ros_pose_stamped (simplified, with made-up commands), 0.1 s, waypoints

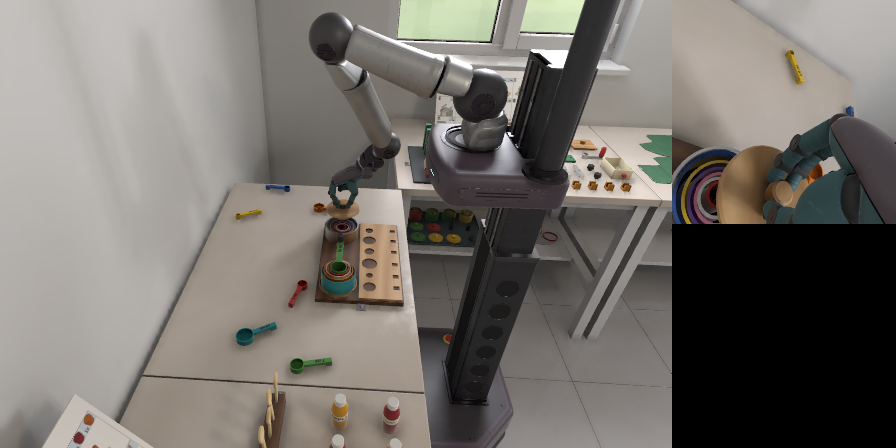R 359 -149 108, 0 -1 -100, 97 -26 0, 14, tips 15 33 124, 24 61 125, 5 62 125, -10 42 56, -22 41 51. Base. Camera 348 966 845, 2 -81 -59, -100 -4 2
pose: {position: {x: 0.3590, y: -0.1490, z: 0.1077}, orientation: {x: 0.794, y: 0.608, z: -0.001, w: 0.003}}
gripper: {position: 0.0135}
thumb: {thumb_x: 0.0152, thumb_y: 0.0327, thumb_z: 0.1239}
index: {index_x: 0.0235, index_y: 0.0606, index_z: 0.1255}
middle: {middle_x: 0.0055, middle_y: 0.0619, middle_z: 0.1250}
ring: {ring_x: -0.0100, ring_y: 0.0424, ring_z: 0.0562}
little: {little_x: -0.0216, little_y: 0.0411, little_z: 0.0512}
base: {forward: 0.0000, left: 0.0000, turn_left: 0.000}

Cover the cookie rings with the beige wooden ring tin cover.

pose: {position: {x: 0.3589, y: -0.1142, z: 0.0887}, orientation: {x: 0.793, y: 0.609, z: -0.003, w: -0.002}}
gripper: {position: 0.0011}
thumb: {thumb_x: 0.0173, thumb_y: 0.0493, thumb_z: 0.1185}
index: {index_x: 0.0219, index_y: 0.0509, index_z: 0.1223}
middle: {middle_x: 0.0058, middle_y: 0.0542, middle_z: 0.1218}
ring: {ring_x: -0.0102, ring_y: 0.0425, ring_z: 0.0561}
little: {little_x: -0.0210, little_y: 0.0407, little_z: 0.0512}
base: {forward: 0.0008, left: -0.0005, turn_left: 0.000}
